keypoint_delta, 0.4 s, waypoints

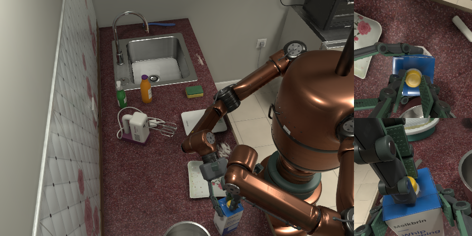R 185 1065 495, 35 54 -76, -91 0 -42, 71. L 186 1013 490, 0 100 -1, 20 -1 -98, 25. Camera 1231, -1 75 66, 100 1 0

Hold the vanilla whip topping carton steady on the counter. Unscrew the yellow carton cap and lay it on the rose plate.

R502500501491500494501500502 L499500501522501531479500468
